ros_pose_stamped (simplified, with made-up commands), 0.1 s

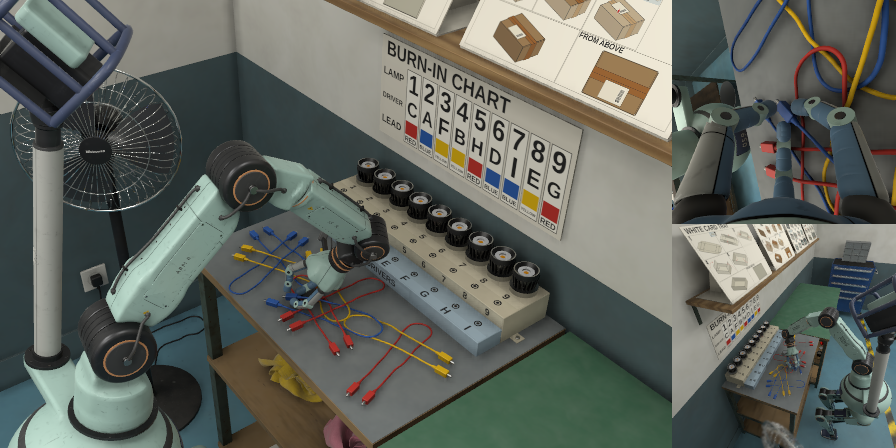R 391 56 21, -40 54 -74, 44 -59 -67, 21, tips 0 -18 146, 17 8 146, -16 9 147. Base. Camera -354 -1086 1161, 49 65 -57, 80 -60 0
pose: {position: {x: 0.3908, y: 0.0562, z: 0.0213}, orientation: {x: -0.885, y: -0.294, z: 0.115, w: 0.342}}
gripper: {position: 0.0208}
thumb: {thumb_x: 0.0000, thumb_y: -0.0178, thumb_z: 0.1464}
index: {index_x: 0.0167, index_y: 0.0082, index_z: 0.1463}
middle: {middle_x: -0.0163, middle_y: 0.0092, middle_z: 0.1466}
base: {forward: 0.0000, left: 0.0000, turn_left: 0.000}

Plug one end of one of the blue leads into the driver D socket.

pose: {position: {x: 0.3930, y: 0.0533, z: 0.0171}, orientation: {x: -0.885, y: -0.294, z: 0.115, w: 0.342}}
gripper: {position: 0.0197}
thumb: {thumb_x: 0.0000, thumb_y: -0.0177, thumb_z: 0.1465}
index: {index_x: 0.0154, index_y: 0.0092, index_z: 0.1462}
middle: {middle_x: -0.0153, middle_y: 0.0088, middle_z: 0.1465}
base: {forward: 0.0001, left: 0.0000, turn_left: 0.000}
